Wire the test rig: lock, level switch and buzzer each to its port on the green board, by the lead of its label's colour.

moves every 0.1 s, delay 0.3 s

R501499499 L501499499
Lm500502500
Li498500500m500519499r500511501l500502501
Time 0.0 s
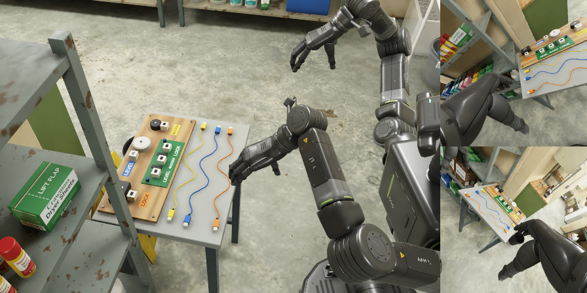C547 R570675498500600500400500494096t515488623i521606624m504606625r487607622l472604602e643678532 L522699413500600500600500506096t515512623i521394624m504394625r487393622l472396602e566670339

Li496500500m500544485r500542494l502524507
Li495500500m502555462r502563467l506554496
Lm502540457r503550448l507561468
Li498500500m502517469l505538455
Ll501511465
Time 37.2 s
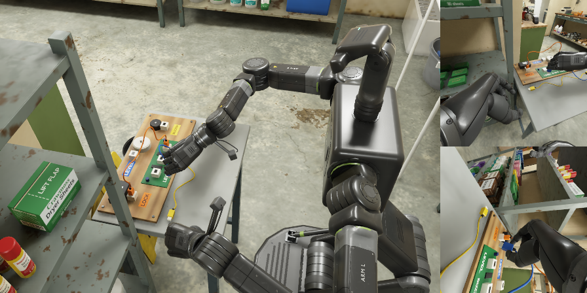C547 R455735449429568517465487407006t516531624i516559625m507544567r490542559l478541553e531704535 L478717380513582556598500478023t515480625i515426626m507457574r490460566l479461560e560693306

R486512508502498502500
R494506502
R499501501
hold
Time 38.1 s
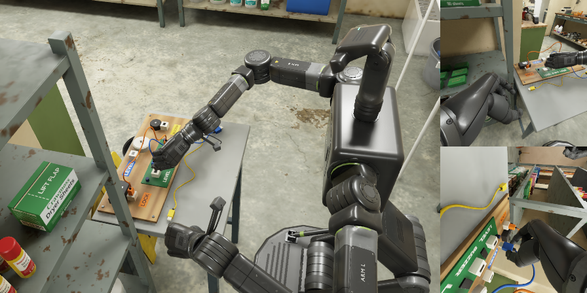C547 R445740457420557517479500402006t516531624i516559625m507544567r490542559l478541553e532703536 L478717380513582556598500478023t515480625i515426626m507457574r490460566l479461560e560693306

R501507499
R501505500
R501503502
R501502502499501500500
R501502502498501500500
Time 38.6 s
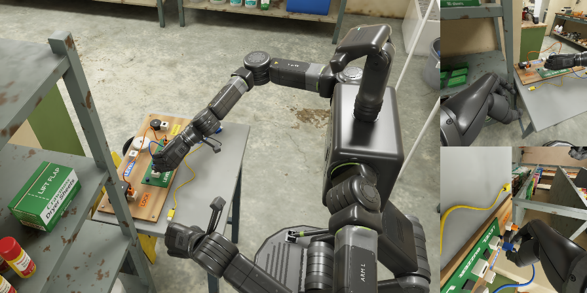C547 R444743457420557518479503402006t516531624i516559625m507544567r490542559l478541553e532704535 L478717380513582556598500478023t515480625i515426626m507457574r490460566l479461560e560693306

R502503501498501500500
Rt501507498i501494498m500500499
Rt501508498i501492498m500500498r500501499l500500499
Rt502509497i501491497m500501497r500501498
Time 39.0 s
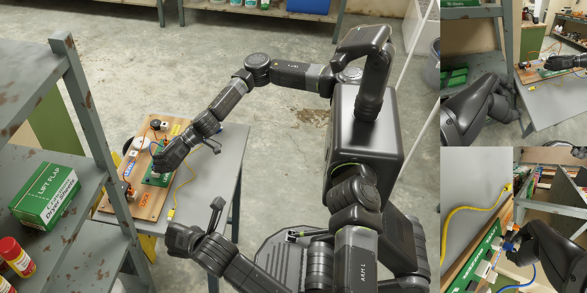C547 R445744457420557518478501402005t516531624i516559625m507544567r490542559l478541553e532706536 L478717380513582556598500478023t515480625i515426626m507457574r490460566l479461560e560693306

Rt502510497i501489497l500501498
R500501501499501500500t503515496i503485495
R500503502496503501500t504524491i505476490l501500500
R501505502495504501500t504530487i506471485
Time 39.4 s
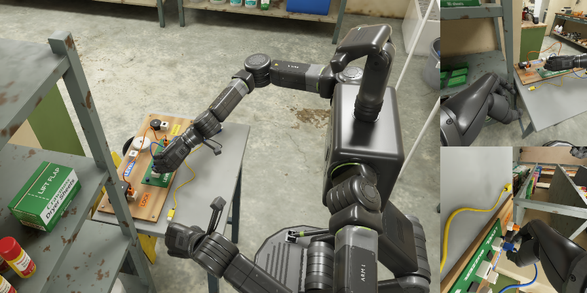C547 R445745457420557518478500402005t515532624i516559625m507545564r490542557l478541552e532706536 L478717380513582556598500478023t515480625i515426626m507457574r490460566l479461560e560693306

R501506502498501500500t505530487i506470485
R500506502502497500500t505530487l500500499
R500508503498501500500m500500499r500501499
R500509503493506501500
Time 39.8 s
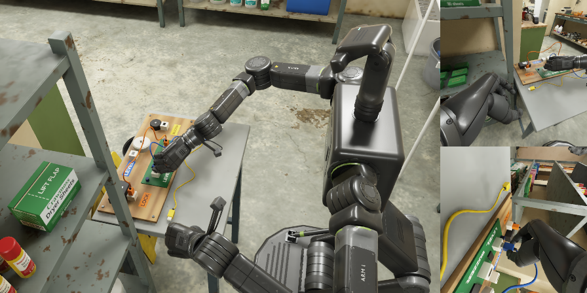C547 R445745457420557518475495403004t515533624i516558625m507545564r490542557l479541552e533710536 L478717380513582556598500478023t515480625i515426626m507457574r490460566l479461560e560693306

R500511504496503500500
R500512505501499499500
R499513505498502499500t509529487
R499514505493506500500
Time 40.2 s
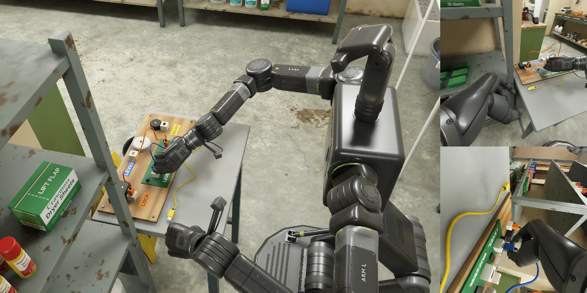C547 R445746457419556517474491404003t512534623i516559625m507545563r490543556l478541551e535714536 L478717380513582556598500478023t515480625i515426626m507457574r490460566l479461560e560693306

R499515505t506529488i506468484
R499514504500501498500
R499514504
R499513504502500498500
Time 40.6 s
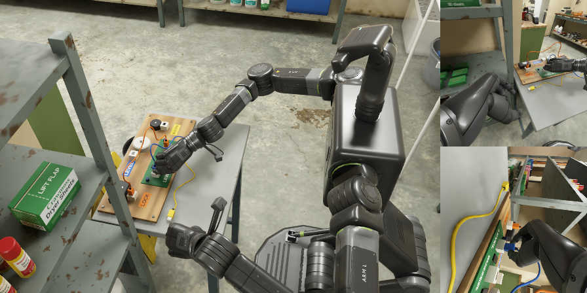C547 R445747457419556516471485405003t511534623i516559626m507545563r490543556l478541551e536719536 L478717380513582556598500478023t515480625i515426626m507457574r490460566l479461560e560693306

R499512504501500498500
hold
hold
R499508503506498497500t507522492i505475489
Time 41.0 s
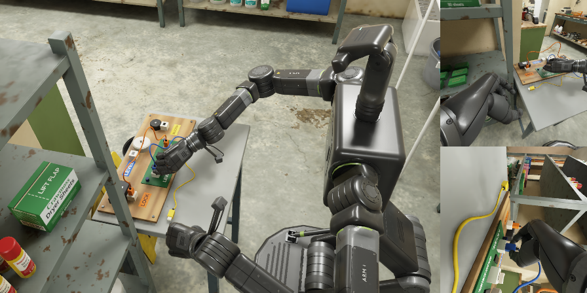C547 R445748457418555516472486405002t509535623i516559626m507545563r490543556l478541551e536718536 L479717380513582556598500478023t515480625i515426626m507457574r490460566l479461560e560693306

R499504501510495496500t502508498i501491497
R500501500510494496500t500499500i500501500e489469499
R500499500508495497500
Rt500499500i500501500
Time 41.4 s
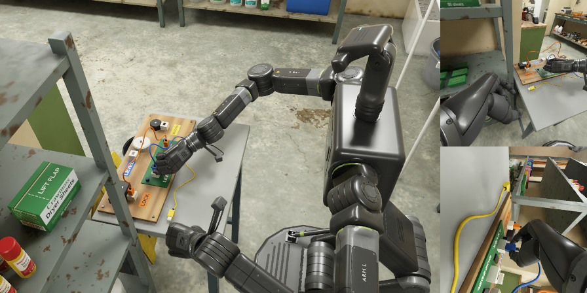C547 R445748457419556517475493403004t510534623i515560626m507545563r490543556l478541551e534714536 L478717380513582556598500478023t515480625i515426626m507457574r490460566l479461560e560693306

R502497500t500499500i500502500
R508493499t501496500i500506500m500500502r500499501l500499501
R516487497t503490500i499509499r500500503l501497503
R530479496t505491501m500499507r500499505l501498505
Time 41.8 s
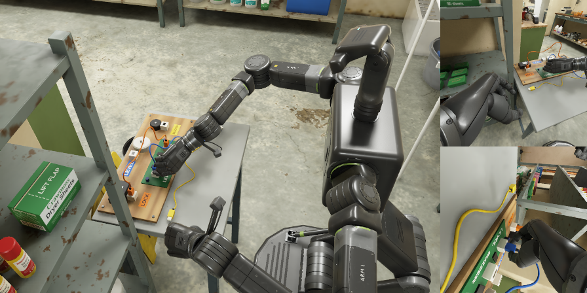C547 R445748457420557518479500402008t509531623i515563626m507545563r490543556l478541551e532707536 L478717380513582556598500478023t515480625i515426626m507457574r490460566l479461560e560693306

R542472496499501499500t504496501i500504500m500497506r500497505 L502499503
R550467501493506495500i500501500m500499508r500498505 L502500512500501500500
R552467510486512491500t501498500i500503500r500499504l500501503 L502502524500502500500
R545473526481517488500i500502500m500500502e522498528 L502504541500505500500
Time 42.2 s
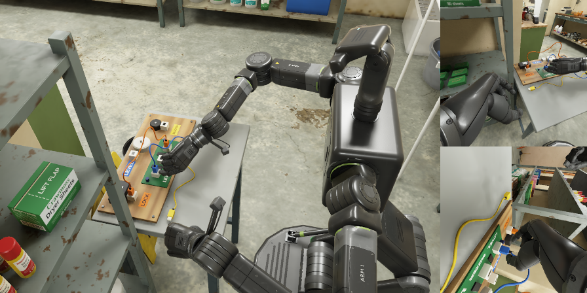C547 R456740455420557517479500402020t514522624i515571625m507544569r490541561l479539555e535705540 L478717381513582556598500478023t515480625i515426626m507457574r490460566l479461560e560693306

R537480540478519485500m499500501r500500502l500500503 L502506555500507500500
R529485547476521484500 L502507564500509500500
R524489548475521484500r500500501 L502507567500510501500e454475523
R521491547474521484500 L502507567500511501500e451475529
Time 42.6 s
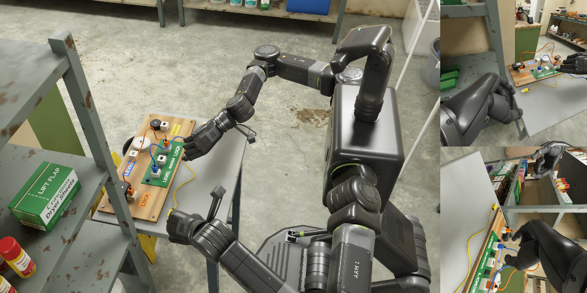C547 R476729464434573517457482411022t514521624i515573625m506543573r490540565l479540558e544704552 L479719396517582555596499472023t515480625i515426626m507457574r490460566l479461560e551688309

R520491546475521484500m500500501 L503506566500511500500e450478536
R520492545475521484500 L503507566500512500500e451482541
R520492545476521484500 L502507566501513501500e453486547
R521493546475521484500 L502507567501513500500e455492552
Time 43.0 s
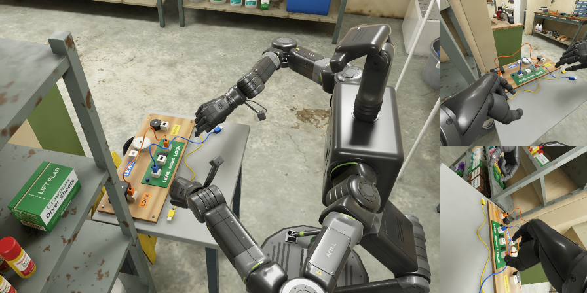C547 R486726484457590503428467439023t514520624i515573625m506543574r490540566l479539559e562705565 L480722424525582551590499457023t515480625i515426626m507457574r490460566l479461560e530678321

R521492546476521484500 L502506566500512500500e460496554
R522491548475521484500 L502506567500512501500e463501558
R523492550475521484500 L502507566501511501500e469504559
R525492553476520485500 L503507566501510500500
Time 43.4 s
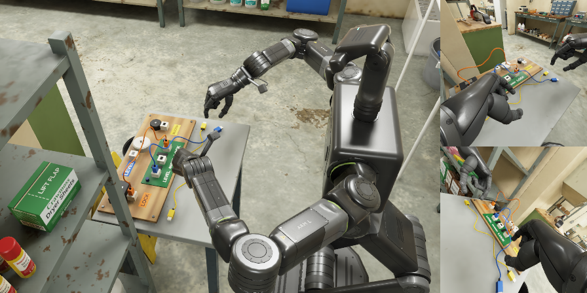C547 R495723502476595479407471476023t514520624i515573625m506543574r490540566l479539559e582701574 L481726452535582546580499440023t515480625i515426626m507457574r490460566l479461560e511674342

R527492554478518486500 L503507565500509500500
R528492555483515488500 L503510564500508501500
R527490553488511492500 L503513563501506501500e490515563
R523492541493505496500 L507524553e495515556
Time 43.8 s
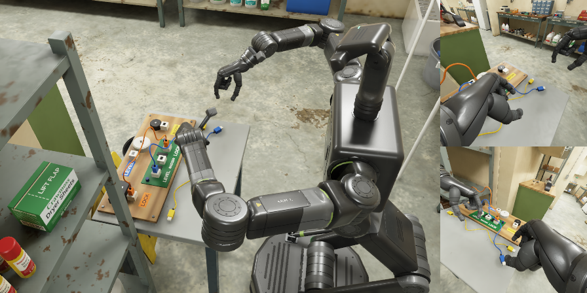C547 R507720526486586450401493515023t514520624i515573625m506543574r490540566l479539559e607693577 L482730484542582539569499427023t515480625i515426626m507457574r490460566l479461560e499678368

R516494527 L509533541e499516544
R508496512 L509533525e501514529
L507526511e501510516
R501499498 L503514502500500501500e501504506
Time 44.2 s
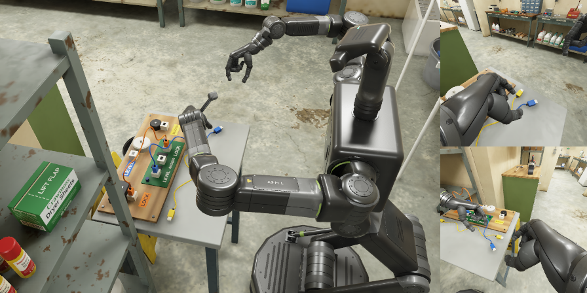C547 R514717542487581443403500522023t514520624i515573625m506543574r490540566l479539559e622687574 L485739504544582537565499424023t515480625i515426626m507457574r490460566l479461560e496685391

hold
hold
hold
hold
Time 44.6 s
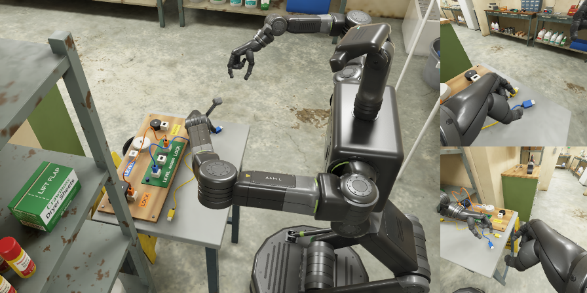C547 R515717542487582444402500522023t514520624i515573625m506543574r490540566l479539559e623687574 L487747507544582537565500424023t515480625i515426626m507457575r490460566l479461560e496688395

hold
R500499498 L501499498
R500499497 L501498497
L500498497
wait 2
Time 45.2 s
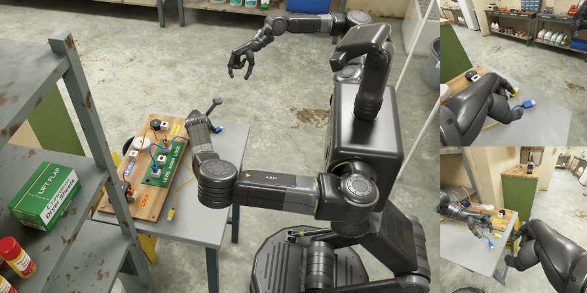C547 R515717542487582444402500522023t514520624i515573625m506543574r490540566l479539559e622687574 L487746507543582537565500424023t515480625i515426626m507457575r490460566l479461560e496688395

hold
L504504502t500495500i500506500
L508511505t501495499i501506499m500500499
L512518508500501500500t500497500i500503500m499500500
L513521510t500498499i500504499
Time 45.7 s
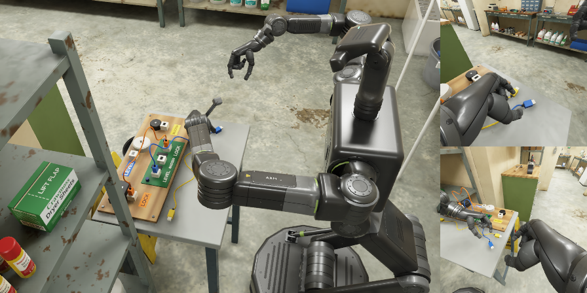C547 R515717542487582444402500522023t514520624i515573625m506543574r490540566l479539559e622687574 L487747507543582537565500424022t515479625i515427626m507457574r490460566l479461560e496688395

L511519509t500494499i500507499m500500498r500500498l500500499
L507515505t500497500i500505500m500499500r499500500l500499500
L504507502t500498501r500500501l500500501e501500507
L502502500t500498501i500503501m500500501r500500501l500500501e501497504
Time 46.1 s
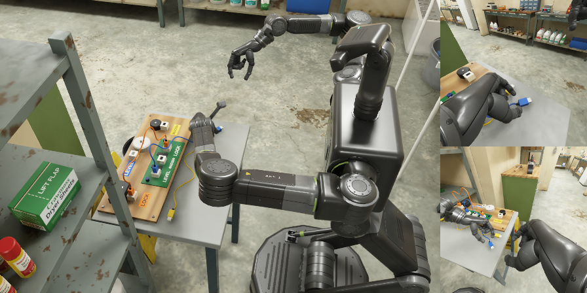C547 R515717542487582444402500522023t514520624i515573625m506543574r490540566l479539559e622687574 L492755511544582537565500424014t515474624i515434625m506457574r490460566l479461559e497691400

Lt500497500i500505500
Lt500495500i501506500
Lt500495500i501506500
L500498499t499499499i500502499
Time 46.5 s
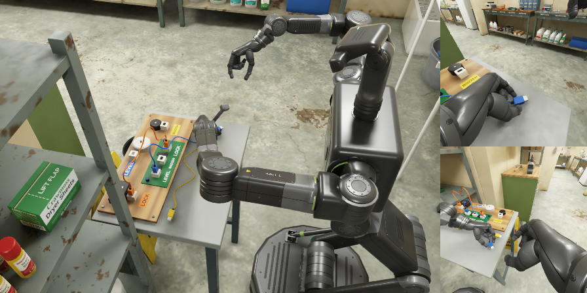C547 R515717542487582444402500522023t514520624i515573625m506543574r490540566l479539559e622687574 L493757512544582537565500424008t515471624i515438626m506457574r490460566l479461560e497691402

L500491499t500494498i501507497m500500499r500500499l500500499
L500481498500500501500t501489497i502511496m500500497r500500497l501500497
R501498498 L499464496499502506500t501492498i501506498
L497453494498505512500t501494499i500504499m500500497r500500497l501500497e502463495
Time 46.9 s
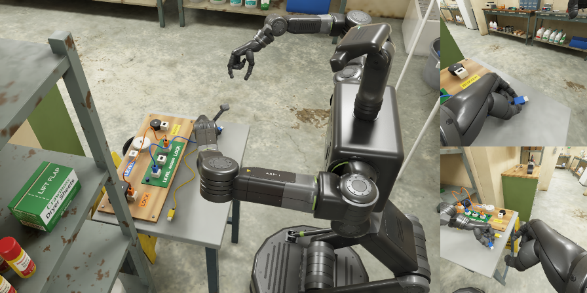C547 R515717542487582444402500522023t514520624i515573625m506543574r490540566l479539559e622687574 L493757512544582537565500424006t515470625i516441626m506457574r490460566l479461560e497691401

L492448489496510519500i500506498m500500497r500500497l500500497e504459493
L488450483494513525500t501493498i501507498m500500497r500500497e506457490
L484455478493514529500t501491497i501509497m500500497r500500497l500500498
L483462477493514530500t501492498i501507498m500500497r500499497l500499498
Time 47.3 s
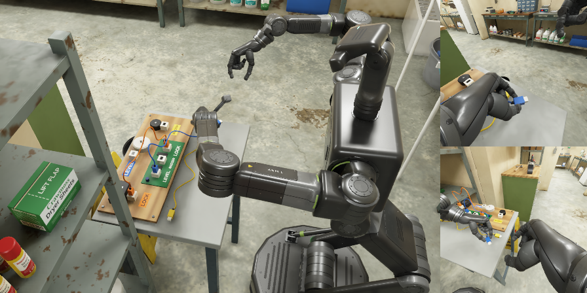C547 R515717542487582444402500522023t514520624i515573625m506543574r490540566l479539559e622687574 L491742510535588533561506421005t515469624i516441625m506456571r490460563l479461556e498677399

L484468477493514530500t501494498i501506498m500500497
L484468477493514530500t501495499i501505499m500499498l500499499
L484470477493514530500r499498500e512471485
L484471477493514530500
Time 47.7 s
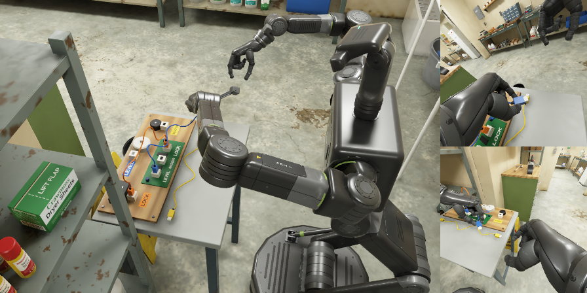C547 R515717542487582444402500522023t514520624i515573625m506543574r490540566l479539559e622687574 L483725501501598520538518409005t515469624i516441625m506456567r490460559l479460553e502662392

L483471476493514530500
L481471476493514530500
L475472477493514530500e510484483
L467475480493513529500
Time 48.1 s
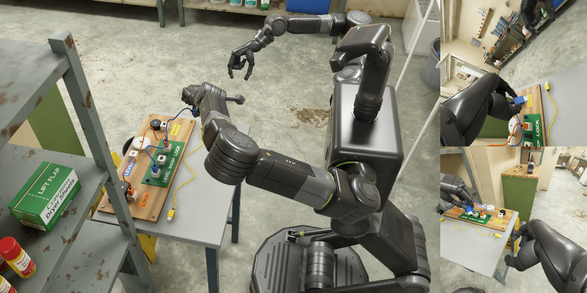C547 R515717542487582444402500522023t514520624i515573625m506543574r490540566l479539559e622687574 L474712491461591514510519402006t516469624i516441626m506455565r490458558l478460553e506651385

L457481487493512526500
L448488494494510522500
L444494501497506513500e490515513
L444497506t500493498i501507497e480536513
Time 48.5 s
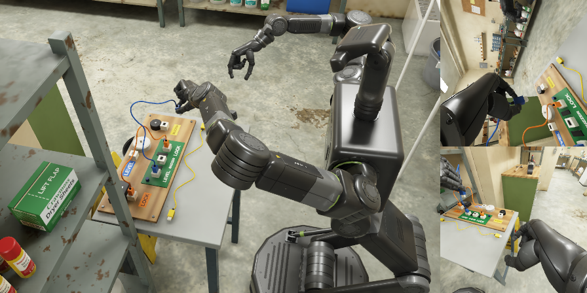C547 R515717542487582444402500522023t514520624i515573625m506543574r490540566l479539559e622687574 L461701483429569516484507401006t516469624i516441626m506455565r490458559l478460553e509647379

L443503507t500492498i501508497r500500499l500499499e475552516
L442511506500500501500t500491498i501509497m500500499r500499498
L451528503t501489497i502510497m500500498l500499499
L469547501t501488496i502511496
